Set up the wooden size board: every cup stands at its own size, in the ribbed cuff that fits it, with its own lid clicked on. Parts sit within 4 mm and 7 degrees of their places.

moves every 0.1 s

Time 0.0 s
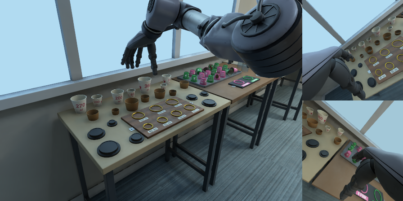C525 R634576537500600500436500577096t515488623i526605624m505606625r484606622l460602603e697526454 L494546417500600500564500423096t515512623i526395624m505394625r484394622l460398603e546509325

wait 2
Lr501511501l500502501
Lr504542494l505524507
Lr505564467l511553495
Lr504553447l512561468
Lr501525456l508541453
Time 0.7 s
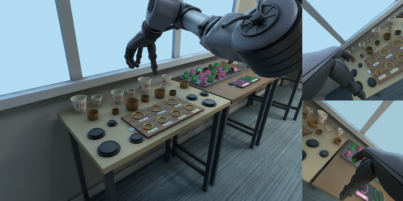C525 R634576537500600500436500577096t515488623i526605624m505606625r484606622l460602603e697526454 L494547417500600500564500423096t515512623i526395624m505394625r489457593l471450599e546509325

Lr500504477l502513464
Lr500501493l499499484
Lr500500495l500499494
R500493502 Lr500499496l500500496
R501481505500501501500
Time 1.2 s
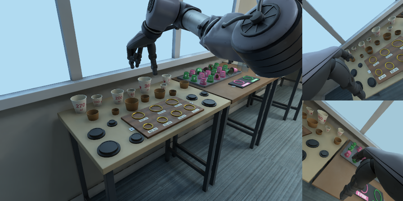C525 R634575538500600500436500577096t515488623i526605624m505606625r484606622l460602603e698526454 L493547416500600500564500423096t515512623i526395624m505394625r489460567l473463561e546509325

R501468509
R501458509500501501500
R500450506
R500445503
R499447498
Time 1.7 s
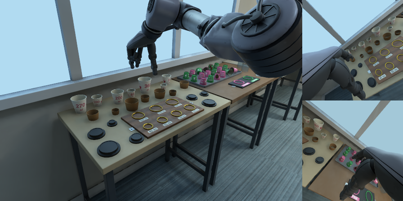C525 R634552541498600500437499578096t515488623i526605624m505606625r484606622l460602603e707519466 L494547417500600500564500423096t515512623i526395624m505394625r489460566l473463560e546509325

R499453494500499500500
R499463492500499499500
R500472492499499498500
R499481494
hold
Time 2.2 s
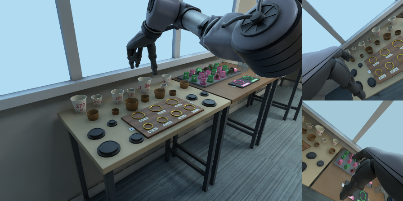C525 R634533538500600500436500577096t515488623i526605624m505606625r484606622l460602603e715510476 L494547417500600500564500423096t515512623i526395624m505394625r489460566l473463560e546509325

hold
R500500500
hold
hold
B501497500
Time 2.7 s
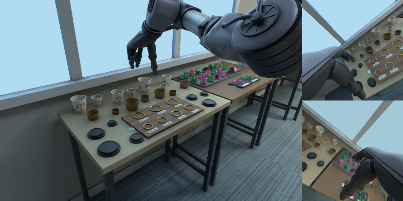C525 R634533537500600500436500577096t515488623i526605624m505606625r484606622l460602603e715510477 L494547417500600500564500423096t515512623i526395624m505394625r489460566l473463560e546509325

B504491500
B509482500
B513472500
B517463500
B520456500
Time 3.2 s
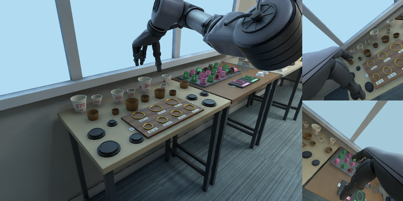C525 R639533548500600500436500577096t515488623i526605624m505606625r484606622l460602603e720510488 L499546427500600500564500423096t515512623i526395624m505394625r489460566l473463560e551509336

B523450500
B526444500
B527441500
B528439500
B529437500
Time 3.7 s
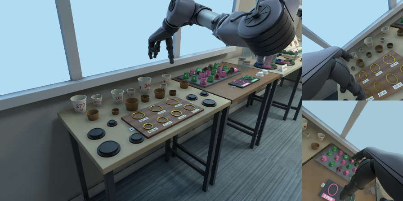C525 R653533578500600500436500577096t515488623i526605624m505606625r484606622l460602603e734510517 L513547457500600500564500423096t515512623i526395624m505394625r489460566l473463560e565509366

B530437499
B529438499
B527441500
B524447500
B522452500
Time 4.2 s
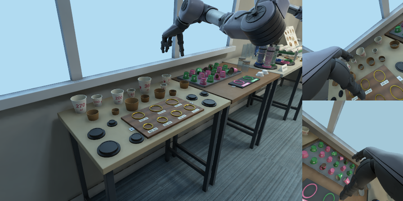C525 R668533610500600500436500577096t515488623i526605624m505606625r484606622l460602603e750510549 L528547489500600500564500423096t515512623i526395624m505394625r489460566l473463560e580509398

B519460500
B515467500
B511477500
B507485500
hold
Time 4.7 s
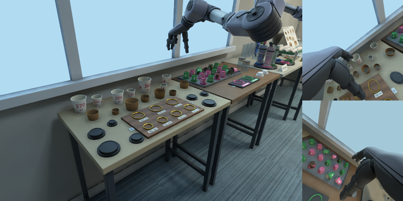C525 R676533626500600500436500577096t515488623i526605624m505606625r484606622l460602603e757510565 L535547505500600500564500423096t515512623i526395624m505394625r489460566l473463560e588509414

hold
hold
hold
hold
hold
